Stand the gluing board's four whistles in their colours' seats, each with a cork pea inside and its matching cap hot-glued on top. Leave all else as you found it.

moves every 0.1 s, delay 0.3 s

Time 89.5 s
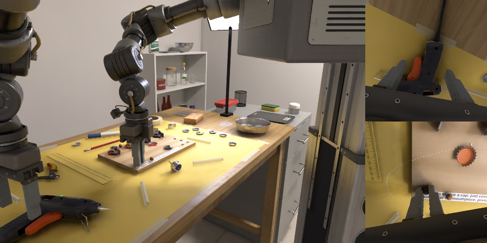C516 R468585429500600500532500595011e463487482 L425576357500600500409500541075e464470324

R500489500
R497479502
R492472506
R481476518
R470486528
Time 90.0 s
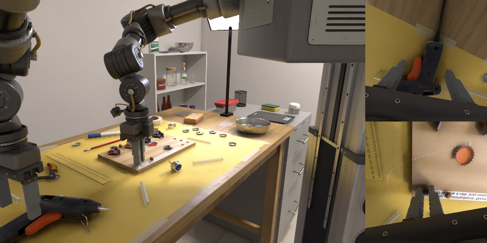C516 R468583429500600500532500595011e463485483 L425576357500600500409500541075e464470324

R462495536
R460499536
R464500533e506492519
R471500527e504492513
R480499518e503494509
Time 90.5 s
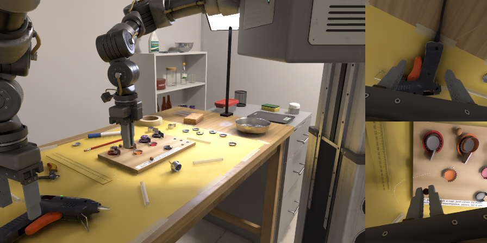C516 R457574439500600500532500595011e464477492 L425576357500600500409500541075e464470324

R487500512e502498505
R493500506e500498501
hold
hold
hold
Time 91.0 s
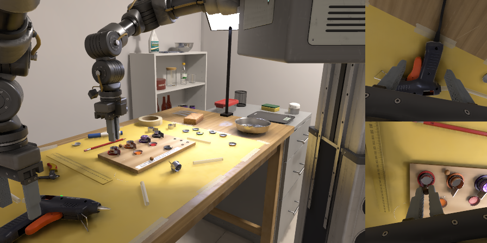C516 R444574450500600500532500595011e466474498 L425576357500600500409500541075e464470324

hold
R501506499
R501512499
R501516500
R501514500
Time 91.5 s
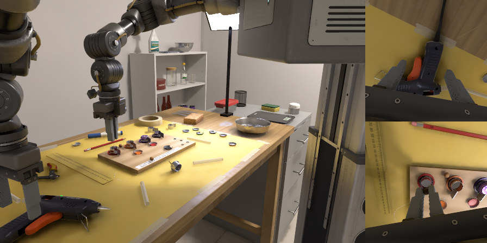C516 R443574451500600500532500595011e466474498 L425576357500600500409500541075e464470324

R501509500
R500504500500500500511
hold
hold
hold
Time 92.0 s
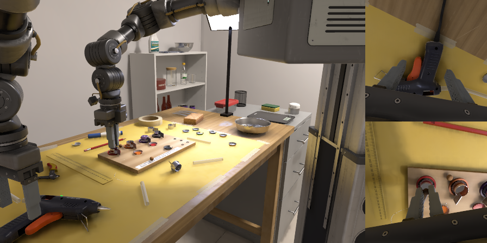C516 R444580451501600500532500595011e466478497 L425576357500600500409500541075e464470324

hold
hold
R501493500
R505487498
R518484492
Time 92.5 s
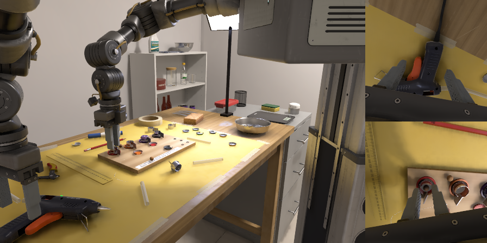C516 R443580451501600500532500595022e466478497 L425576357500600500409500541075e464470324

R534487485500500500503
R547491478
R554496476
R554499476500500500500e496508487
R547500479e494506483
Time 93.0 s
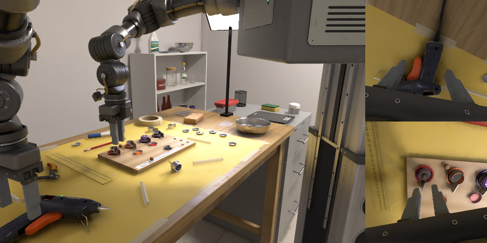C516 R450575448500600500532500595022e466476498 L425576357500600500409500541075e464470324

R534500484
R522500490
R511500496
R504500499
R501500500
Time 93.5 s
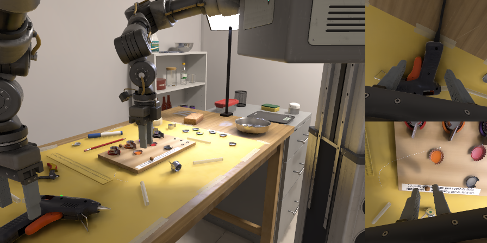C516 R474574438500600500532500595025e464479492 L425576357500600500409500541075e464470324

hold
hold
R500505500
R500511500
R500519501
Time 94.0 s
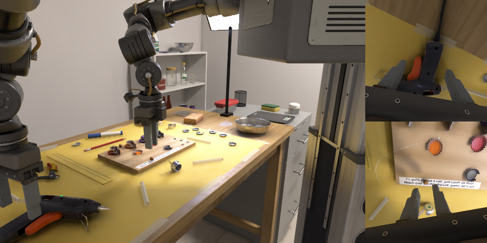C516 R477574437500600500532500595025e464479490 L425576357500600500409500541075e464470324

R500523501
R500521500
R500515499
R500508500
hold
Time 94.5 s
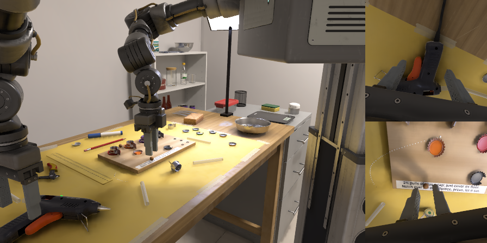C516 R477580437500600500532500595025e465485490 L425576357500600500409500541075e464470324

hold
R500500500499500500484
hold
hold
hold
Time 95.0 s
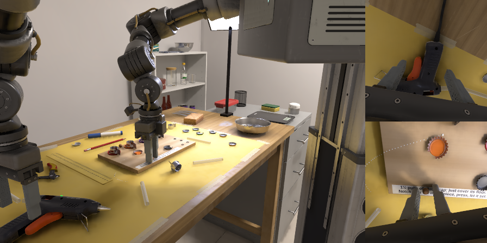C516 R477585437500600500532500595025e466488490 L425576357500600500409500541075e464470324

hold
hold
R500494500
R500488500
R497477503
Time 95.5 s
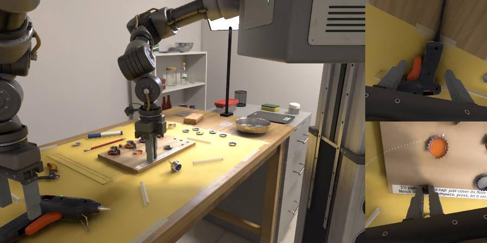C516 R477585437500600499532500595011e466488491 L425576357500600500409500541075e464470324

R492472510
R482477524
R472488536
R466496544e515485537
R465499545e515486533
